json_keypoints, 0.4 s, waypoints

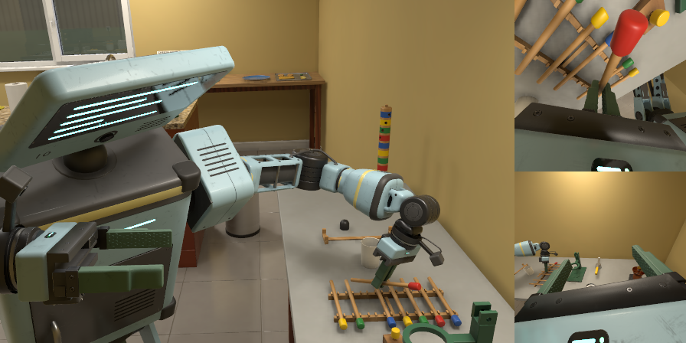R 453 -40 487, 51 85 -7, 85 -49 19, 110. L 274 587 90, -26 -28 -92, 4 -96 28, 9. Base. Camera 858 -205 732, -75 56 -34, 61 79 -3
{"right": {"points": [391.3, -142.1, 495.1, 397.9, -7.4, 474.1, 508.1, -71.7, 499.3]}, "left": {"points": [305.3, 620.6, 200.7, 274.5, 573.6, 93.8, 273.4, 601.1, 85.8]}, "base": [0.0, 0.0, 0.000]}

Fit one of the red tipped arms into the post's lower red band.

{"right": {"points": [391.4, -141.9, 495.0, 398.0, -7.2, 474.1, 508.2, -71.4, 499.3]}, "left": {"points": [295.8, 648.5, 218.7, 300.6, 579.8, 120.0, 293.8, 596.0, 110.4]}, "base": [0.0, 0.1, 0.000]}
